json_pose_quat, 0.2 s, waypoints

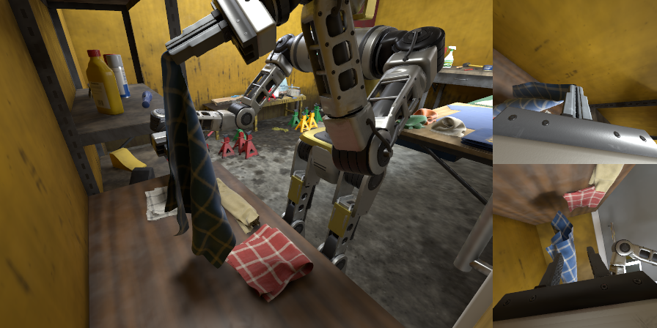R 537 -13 1003, -6 96 -28, -100 -6 0, 45. L 581 170 1261, 86 -29 -42, 9 -72 68, 2. Base. Camera 685 517 1269, -46 -76 -46, -85 52 -2
{"right": {"position": [0.537, -0.013, 1.003], "rotation": [0.413, -0.582, 0.547, 0.438], "gripper": 0.045}, "left": {"position": [0.581, 0.170, 1.261], "rotation": [0.300, 0.814, 0.220, 0.446], "gripper": 0.002}, "base": [0.000, 0.000, 0.000]}

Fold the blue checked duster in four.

{"left": {"position": [0.580, 0.170, 1.260], "rotation": [0.342, 0.811, 0.255, 0.399]}}
